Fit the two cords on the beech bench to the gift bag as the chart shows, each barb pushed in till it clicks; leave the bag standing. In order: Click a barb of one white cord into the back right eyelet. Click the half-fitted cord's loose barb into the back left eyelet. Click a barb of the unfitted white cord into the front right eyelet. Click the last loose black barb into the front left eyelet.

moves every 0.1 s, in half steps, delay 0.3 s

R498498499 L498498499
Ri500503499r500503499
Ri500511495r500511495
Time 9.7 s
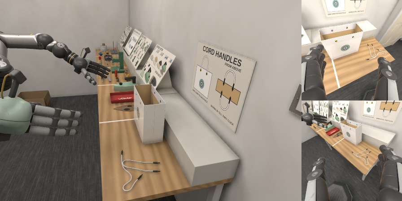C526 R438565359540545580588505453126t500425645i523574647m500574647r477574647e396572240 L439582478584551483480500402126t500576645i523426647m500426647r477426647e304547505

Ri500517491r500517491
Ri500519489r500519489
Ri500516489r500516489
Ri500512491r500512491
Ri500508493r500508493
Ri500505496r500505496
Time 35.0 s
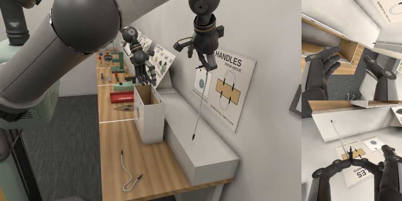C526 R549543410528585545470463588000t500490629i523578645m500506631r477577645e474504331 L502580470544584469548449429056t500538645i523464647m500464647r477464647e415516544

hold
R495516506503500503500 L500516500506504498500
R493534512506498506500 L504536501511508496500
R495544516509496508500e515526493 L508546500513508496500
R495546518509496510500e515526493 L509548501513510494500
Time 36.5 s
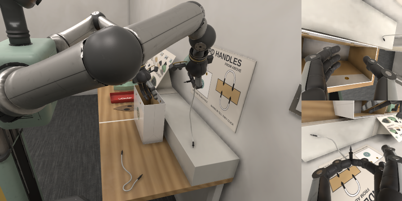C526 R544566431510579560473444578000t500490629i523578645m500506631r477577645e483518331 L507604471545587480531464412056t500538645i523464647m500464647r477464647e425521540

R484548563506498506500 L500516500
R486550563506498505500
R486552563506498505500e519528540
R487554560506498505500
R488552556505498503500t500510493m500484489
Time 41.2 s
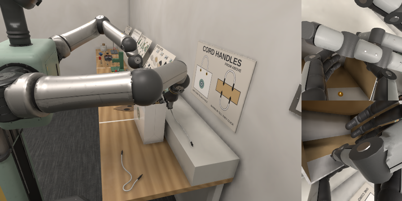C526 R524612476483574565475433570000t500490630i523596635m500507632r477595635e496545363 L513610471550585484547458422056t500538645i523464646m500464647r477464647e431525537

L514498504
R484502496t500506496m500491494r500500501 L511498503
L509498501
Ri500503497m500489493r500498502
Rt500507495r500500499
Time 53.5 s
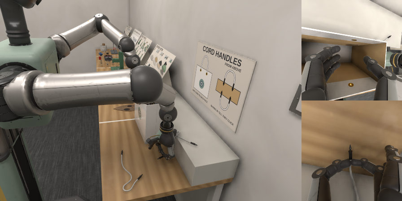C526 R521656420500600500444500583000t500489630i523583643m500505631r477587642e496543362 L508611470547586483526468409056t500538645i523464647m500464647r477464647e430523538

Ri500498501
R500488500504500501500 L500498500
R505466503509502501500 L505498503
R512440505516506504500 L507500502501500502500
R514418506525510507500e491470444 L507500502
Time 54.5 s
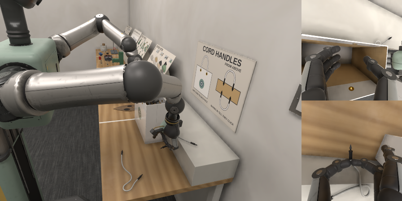C526 R525639422496598517450483585000t500489630i523578645m500505631r477587641e494536349 L510611471546587483526468409056t500538645i523464647m500464647r477464647e430523537

R526422563534516508500t500512492
R526442584531516507500t500511493
R523464597528516504500t500512492 L498500501
R518478605526516503500t500513490i500501500m500480485
R515488602523514501500t500515489m500478483
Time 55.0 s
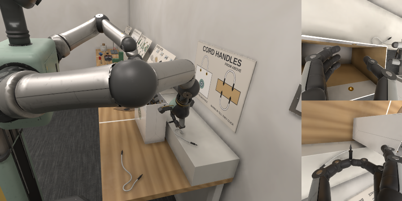C526 R532612433492588548464453580000t500489630i523576646m500505631r477587641e491534339 L510611471546587483526468409056t500538645i523464647m500464647r477464647e430523537

R509494598519510500500t500517488m500476480e514528559
R500502588513504500500t500518486m500474477e511522564
R492508582t500519485m500473476e509518564
R487512575503500497500t500517487m500474479e505512563
R482512558t500514490i500498500m500478484r500500499e503512549
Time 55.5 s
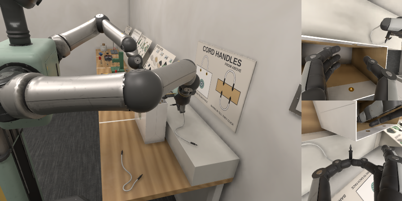C526 R537606460497575566476435572000t500490630i523578645m500505631r477587641e495541350 L510611471546587483526468409056t500538645i523464647m500464647r477464647e430523537

R477510526t500511493i500497501m500483489r500499500
R478504503t500510493m500484489
Rt500510493i500501500m500485489r500503498
Rr500506497
R498500499500498500500i500502499
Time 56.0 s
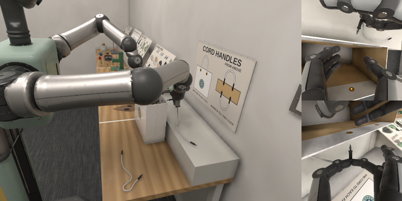C526 R534609478497573568475433570000t500490630i523576646m500505632r477584643e496544362 L510611472546587483526468409056t500538645i523464647m500464647r477464647e430523537

R498500499
Rr500501499
Rr500499501
R496500499499496504500r500498501 L499496498498494501500
R496502501495490512500 L506496500494486500500
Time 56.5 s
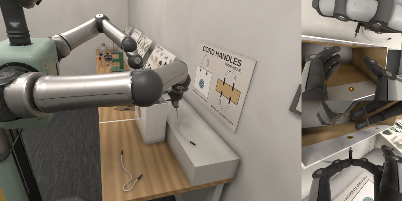C526 R533610477497573569474433570000t500490630i523577645m500505632r477587641e496545361 L510611472546587483526468409056t500538645i523464647m500464647r477464647e430523537

R495504504493484517500r500500499 L511496501490482501500
R493504504492480521500r500499501 L511496503490480501500
R490504503493484519500r500497502 L511494501490478501500
R485500500497490511500 L510494499489478499500
R482498495499494504500r500501499 L506494498492484500500
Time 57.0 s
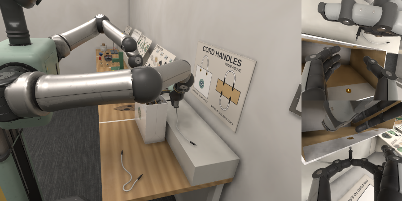C526 R532611478484574565475433570000t500490630i523577645m500505632r477585642e495544371 L512611472547586483536464414056t500538645i523464647m500464647r477464647e431524537

R483498491501498502500r500502499 L501496498
R481496491r500501499 L501498498
R479498494 L504500501
R484498495r500500499 L506498500
Rt500511492m500483488r500498501
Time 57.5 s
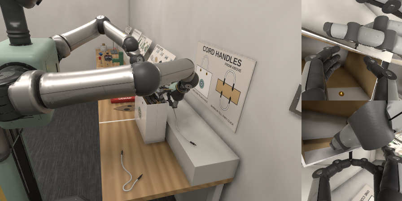C526 R528611478473574562475433570000t500490630i523577645m500505632r477585642e495544374 L514610472549586484547458422056t500538645i523464647m500464647r477464647e432525537

Rt500513491m500481486r500496502 L505498503
R489500499t500515489m500478483r500495502 Li500501500
Rt500516488m500476481r500497501
Rt500518486m500474478r500497501 Li500502500
Rt500519485m500472475
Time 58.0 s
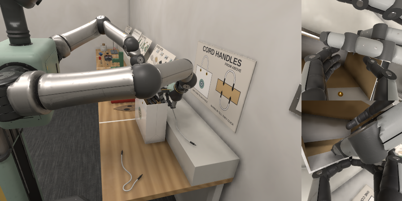C526 R527611477474574562475433570000t500490630i523577645m500505632r477582644e495544371 L515610472549586484547459422055t500537645i523463647m500464647r477464647e432525537

hold
Lt500501501
hold
Lt500502501i500503500
Lt500502500
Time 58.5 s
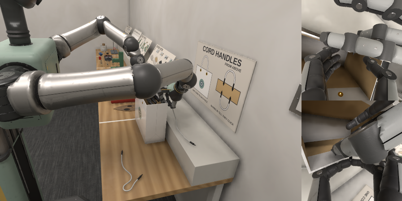C526 R527611477474574562475433570000t500490630i523577645m500505631r477578645e495544371 L515610472549586484547459422055t500537645i523463647m500464647r477464647e432525537

L505498503501498498500
hold
hold
hold
hold
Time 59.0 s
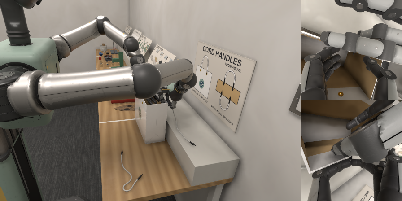C526 R527611477474574562475433570000t500490630i523577645m500505631r477578645e495544371 L515610472549586484547458422056t500537645i523463647m500464647r477464647e432525537

R487500498 L509496501
R484500496
R482500497 L511496503
R480500498 L514498504i500503500
R480500498 L516498505
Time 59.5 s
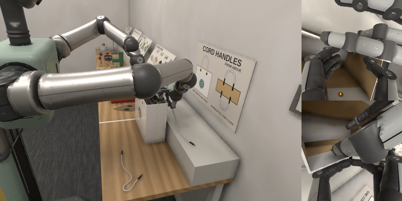C526 R527611477474574562475433570000t500490630i523577645m500505631r477578645e495544371 L515610472549586484547459422056t500537645i523463647m500464647r477464647e432525537

R479500498499498502500 L516498505i500504500
Lt500503501
hold
R481498500 L512498505i500505500
R485498500 L507498504
R490500501 L503498503
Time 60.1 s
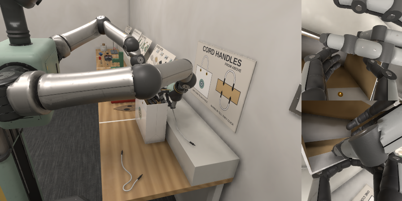C526 R527611476475574562475433570000t500490630i523577645m500504631r477578645e495544370 L515610472548586484547459422055t500537645i523463647m500464647r477464647e432525537

R494500502 L498498501501500498500i500505500
R498500501 L493498498506508498500
R502500499 L486500494510518499500t500502500e501490496
R504498499t500518486m500474478 L481502493512524498500t500499500
Rt500515489i500498501m500478483r500497501 L482502495512526498500i500498500
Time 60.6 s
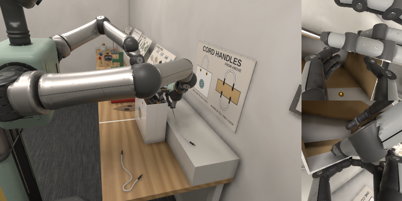C526 R526611477473574562475433570000t500490630i523577645m500505631r477578645e495544372 L514610472549586484547458422057t500538645i523465647m500464647r477464647e431526537

R499498498t500512492i500496502m500483488r500495502 L485500498510522499500i500497500
Rt500510493i500498501m500485490r500498501 L489500499508514500500i500497500
R499498498i500501500 L493500498504508501500i500498500
Rt500511493i500502499r500502499
Rm500484489 L498498499500500500500i500499500
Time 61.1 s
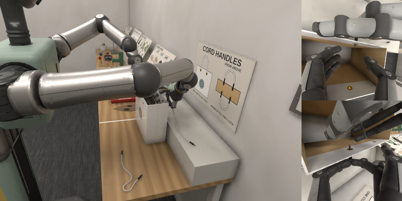C526 R527611477473574562475433570000t500490630i523576646m500505632r477576646e495544373 L511611471547587483530466411057t500539645i523466647m500464647r477464647e430524537

Ri500501499r500502499
Rm500485489
Rt500506494i500508496m500491492r500508497
Rt500498497i500514493m500503497r500514493
Rt500492499i500519489m500511499r500518489
Rt500491500i500516489m500513500r500517488
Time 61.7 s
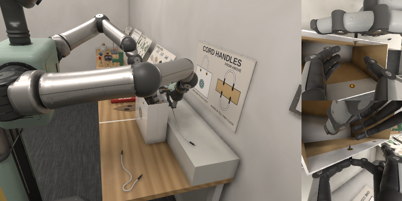C526 R527611477473574561475433570000t500490631i523577645m500505632r477577645e495544373 L510611471546587483527468409057t500539646i523464647m500464647r477464647e430523537

Rt500491500i500513490r500513490
Rt500496500m500505500
Rm500501500
hold
hold
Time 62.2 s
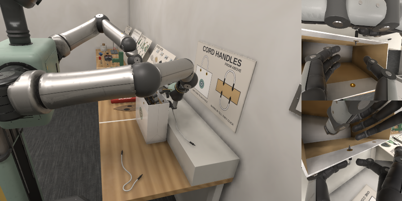C526 R528611477473574562475433570020t500480629i523601630m500518631r477601630e495544373 L510611471546587483527468409057t500539646i523464647m500464647r477464647e430523537

R499498496
R509488487
R520478475499498498500
R526474461500492492500
R523478453499484484500
R522484447499476475500
R518488444497468470500
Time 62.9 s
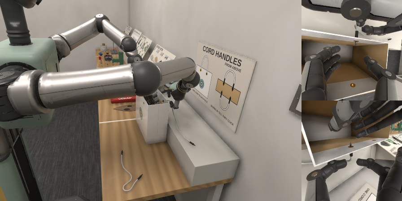C526 R530609475473575561474433570020t500480629i523602629m500518631r477602629e495542373 L510611472546587483527468409057t500539646i523464647m500464647r477464647e430523537

R517490445496466468500
R517492445496464468500
R517494445495464470500
R517492445493464471500
R515496447491462471500
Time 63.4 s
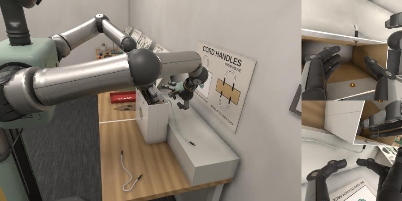C526 R537606461478581554444444561020t500480629i523602629m500518631r477602629e493533368 L510611471546587483527468409057t500539646i523464647m500464647r477464647e430523537

R515500452492462473500
R511502455492460473500
R511504455490460476500
R512508457489462476500e496496516
R511512459489460478500e501506516
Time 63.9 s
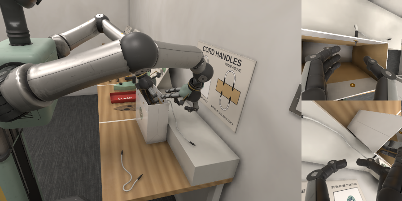C526 R542605446484589542414466538020t500480629i523602629m500518631r477602629e491524366 L510611471546587483527468409057t500539646i523464647m500464647r477464647e430523537

R507516462488458481500e500504519
R506516465486458481500e500504521
R504520465484458482500e502512520
R503524468485458484500e503514522
R503526470485458486500e502512527
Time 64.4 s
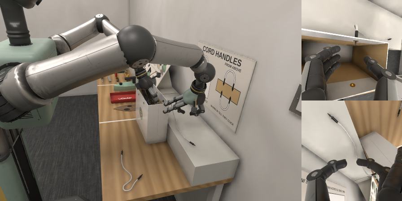C526 R546608435490595529401488504020t500480629i523602629m500518631r477602629e489520367 L510611471546587483527468409057t500539646i523464647m500464647r477464647e430523537

R503526470483458486500e504516526
R503526470482458489500e504520526
R503526470483460491500e503520524
R501518477488468493500e504518520
R499512484490476495500e504520513
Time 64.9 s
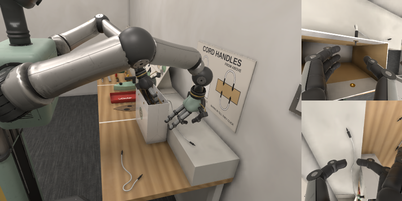C526 R548616425497599510408501461020t500480629i523602629m500518631r477602629e490523372 L510611471546587483527468409057t500539646i523464647m500464647r477464647e430523537

R499506490495488497500
hold
hold
hold
R498518499
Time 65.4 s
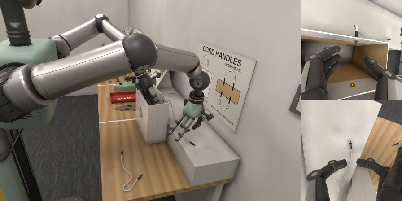C526 R549620421500600501419500442020t500480629i523602629m500518631r477602629e491526374 L510611471546587483527468409057t500539646i523464647m500464647r477464647e430524537

R498540501e513542509
R498554501
R500556500498502499500
R500548500
R496538501
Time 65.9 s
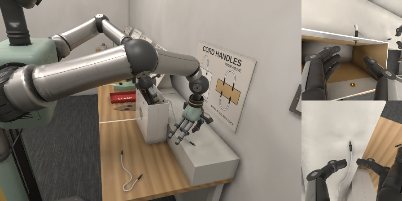C526 R549627421500600500419500442020t500480629i523602629m500518631r477602629e492532374 L510611471546587483527468409057t500539646i523464647m500464647r477464647e430523537

R496526499
R498516499
R497508497
R497506497
hold
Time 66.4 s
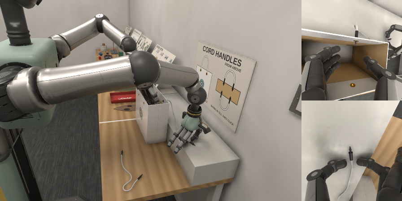C526 R549636421501600499418500442020t500480629i523602629m500518631r477602629e493537375 L510611471546587483527468409057t500539646i523464647m500464647r477464647e430523537

hold
R496502499
Rt500500501
hold
R496504499
hold
Rm500500501
Rt500500501
hold
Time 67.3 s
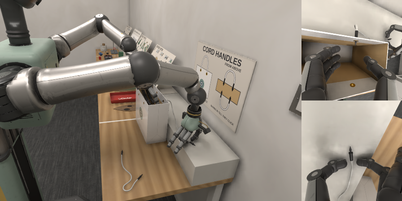C526 R549636421501600499418500442020t500481629i523602629m500518630r477602629e494538376 L510611471546587483527468409057t500539646i523464647m500464647r477464647e430524537

hold
R496500499m500500502
R496496499501500502500
hold
Rm500501501
R496502499
R498506499
Rt500500499
hold
Rm500501501
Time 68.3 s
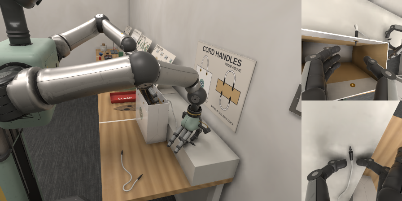C526 R549636422500600500418500442019t500480629i523602629m500517631r477602629e493538376 L510611471546587483527468409057t500539646i523464647m500464647r477464647e430523537

hold
Rt500501500m500499500
Rt500505500m500495500
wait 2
Rt500503501m500496501
Rm500496501
Rt500503501m500496501
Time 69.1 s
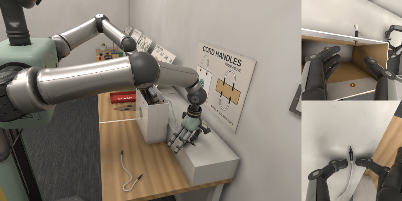C526 R549636422500600500418500442013t500484628i523602629m500514630r477602629e494538376 L510611471546587483527468409057t500539646i523464647m500464647r477464647e430524537

Rt500503500m500495500
Rt500504500m500495500
Rt500504500m500495500
Rm500496501
Rt500504500m500495500
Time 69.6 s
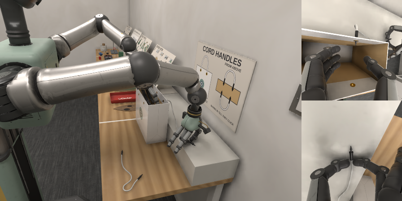C526 R549636422500600500418500442004t500487629i523602629m500509630r477602629e494538376 L510611471546587483527468409057t500539646i523464647m500464647r477464647e430523537

Rt500505500m500495500
Rt500501499m500497499
Rt500503497i500497502m500494496r500498502
Rt500504497i500494505m500493496r500495504
Ri500494505r500494505
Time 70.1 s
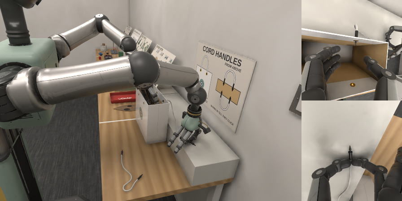C526 R549636422500600500418500442000t500489630i523602629m500506631r477602629e493538376 L510611471546587483527468409057t500539646i523464647m500464647r477464647e430523537

Ri500494504r500494505
Ri500494505r500494505
Ri500494504r500494504
Ri500495504r500496503
hold
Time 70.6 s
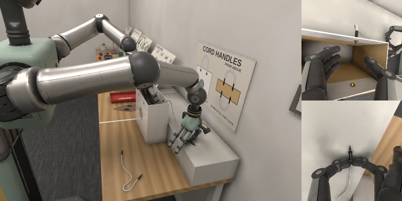C526 R549636422500600500418500442000t500489629i523596634m500506631r477597634e494538376 L510611471546587483527468409057t500539646i523464647m500464647r477464647e430524537

Ri500498501r500497501
Ri500499500r500499500
Rr500499501
R497500497i500502499r500501499
R497492497i500504498r500503498
R497480497i500505497r500504497
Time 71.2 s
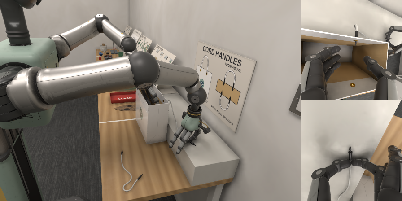C526 R549636422500600500418500442000t500489629i523589640m500506631r477589639e494538376 L510611471546587483527468409057t500539646i523464647m500464647r477464647e430523537

R498472499r500504497
R496470499m500493496r500502499
R496472499t500505497i500500499m500492495r500499501
R498476499t500506497i500499501m500491495r500498502
Rt500506496i500497502m500490494r500497502
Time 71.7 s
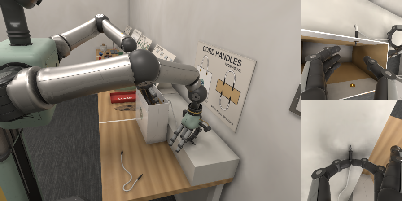C526 R549633422500600500418500442000t500489629i523594637m500506631r477593636e493536375 L510611471546587483527468409057t500539646i523464647m500464647r477464647e430523537

Rt500507496i500496502
Ri500499501m500489493
Rt500508495i500498501m500488492r500498501
R498494501502504499500i500496502m500487492r500496502 L496496501
R499484509507516502500t500509495i500497502r500495503 L492488515501500504500
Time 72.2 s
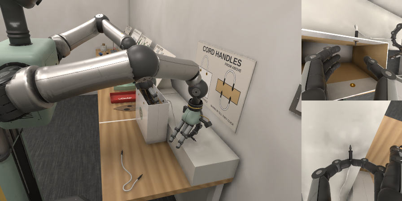C526 R549629422500600500418500442000t500489629i523590638m500506631r477591638e493533375 L510611471546587483527468409057t500539646i523464647m500464647r477464647e430523537

R501472518512530505500t500509494i500495503m500486491r500493504 L488482531502500506500
R504462528514540506500i500494504r500493504 L487482540502500506500
R504458532517544507500t500510494i500495503m500485490r500494503 L488486541
R504458534517546509500t500510493m500484489r500496502 L488488543501502502500
R506458532518548511500t500511493m500483489r500498501 L488490543
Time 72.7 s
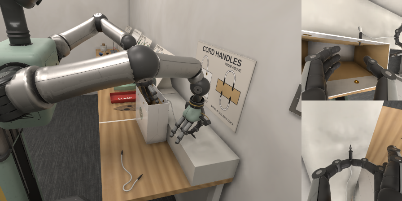C526 R550624426498600507408501460000t500489629i523585642m500506631r477583643e493533375 L508608477544589484528470409057t500539646i523464647m500464647r477464647e426522540

R504458534517546514500i500500499m500482488r500501500 L489494541e474502516
R504458534517546516500t500512492i500501499m500482487r500502499 L491500538499500498500e476504516
R502462539517544516500i500501499m500481486r500503498 L493508533499498496500
R498464542516544518500t500513491r500503498e497500518 L494512529500498494500
R492468550516544518500i500501499m500480485e496500516 L495516525500498494500
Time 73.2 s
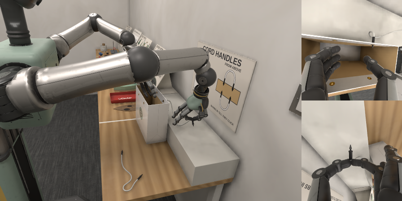C526 R552613435495597523400495498000t500490630i523582643m500505631r477581644e493534376 L506607488543589484527470409057t500539646i523464647m500464647r477464647e419523545

R490468557516544518500t500514490m500479484e499510517 L496512520499498496500
R485474567518544519500e501520516 L497506509
R481482575518542519500t500515490m500478483e502524514
R474488585518542519500t500515489i500499501m500477482
R469492595518542519500t500516489r500499501
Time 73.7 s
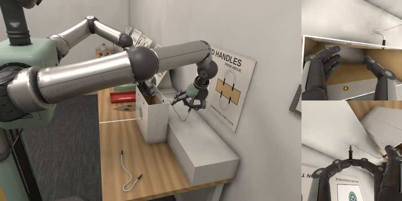C526 R551604450492591540410476537000t500490629i523584642m500505631r477584642e492535379 L505610495547587483527468409057t500539646i523464647m500464647r477464647e413527550

R466496600518540519500t500516488i500498501m500476481
R463498603519538521500i500498501m500475480r500498501 L498498499
R461500604517536522500t500517487i500498501m500475479r500498501
R463504597517534522500i500498501m500474479r500498501
R462514581515530521500m500474478r500498501
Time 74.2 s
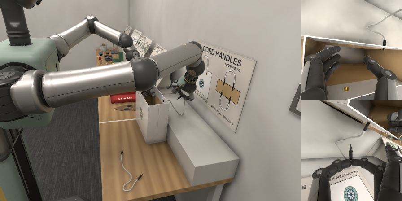C526 R543602480495581559440451563000t500490630i523582643m500505631r477583643e493545383 L505610495547587483527468409057t500539646i523464647m500464647r477464647e413527550

R460524567510526520500t500518486i500498501m500473477r500498501
R461530552506520519500i500498501r500498501
R462528539503514516500i500498501r500498501
R466520519502510508500t500517488i500497501m500475480r500497501
R473510502502504501500t500513491i500495502m500480485r500496502
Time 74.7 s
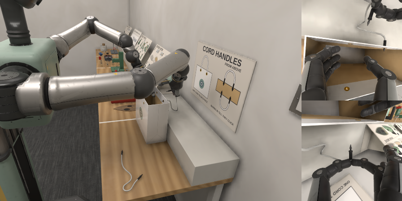C526 R534606500497574568467435569000t500490630i523580644m500505631r477580644e492554390 L505610495547587483527468409057t500539646i523464647m500464647r477464647e413527550

R485502492t500510494i500495502m500484490r500495502
Ri500498501m500485490r500498501
Ri500501500
Rr500502499
hold
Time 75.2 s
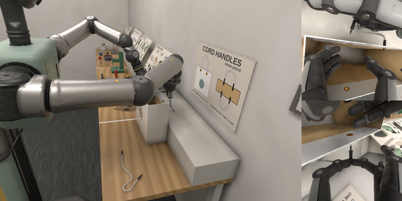C526 R528610504498572569475433570000t500490630i523575646m500505632r477575646e491560390 L505610495547587483527468409057t500539646i523464647m500464647r477464647e413527550

Ri500501499
R498498494 L501498496
L500498494
hold
hold
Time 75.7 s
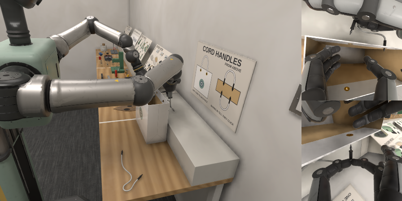C526 R528610504497572569475433570000t500490630i523577645m500505632r477577645e491560390 L505610495547587483527468409057t500539646i523464647m500464647r477464647e413527550

R493502498496492507500 L502496499496490499500
R490504501492484515500 L509494501492482500500
R486506502493482517500t500511492m500483488e460454589 L509494501492482500500
R486506502496484514500t500513491m500481486e452464590 L506496500494486500500
R491502499497488511500t500510493i500500501m500485489e444480590 L504496499496488499500
